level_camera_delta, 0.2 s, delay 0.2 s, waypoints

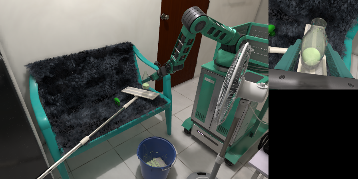R 95 709 1269, -60 63 50, 62 -2 78, 59. Camera 1331, 0 53 85, 100 0 0

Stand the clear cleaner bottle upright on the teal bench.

R502493559503516503494
